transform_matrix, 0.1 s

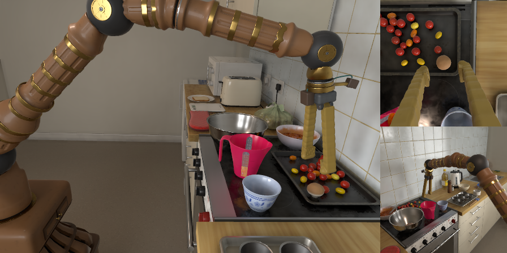R 1112 -189 1043, 21 2 -98, 14 -99 1, 70. Camera 691 -839 1390, 5 93 -36, 100 -4 4
matrix: 0.969 0.138 0.205 1.112 0.136 -0.990 0.023 -0.189 0.207 0.005 -0.978 1.043; gripper: 0.070

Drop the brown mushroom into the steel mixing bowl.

matrix: 0.969 0.137 0.207 1.113 0.135 -0.991 0.028 -0.189 0.209 0.000 -0.978 1.037
